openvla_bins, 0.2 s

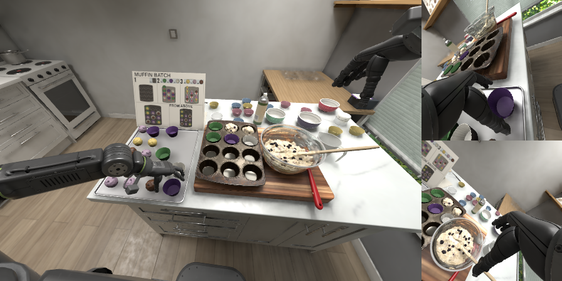R 320 -113 324, 0 72 70, 11 -69 71, 81, tips 13 -10 103, 18 89 104, 3 90 105, -11 90 102, -24 88 86. L -148 157 513, 5 77 64, -85 37 -37, 81, tips 12 9 103, 20 -87 105, 5 -88 105, -9 -34 55, -18 -33 50. Base. Camera 1439, 0 -71 -70

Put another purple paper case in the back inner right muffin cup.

128 128 128 128 128 128 255 128 128 128 128 128 128 128 128 128 128 128 128 128 128 128 128 133 133 128 128 128 255 128 128 128 128 128 128 128 128 128 128 128 128 128 128 128 128 128 128
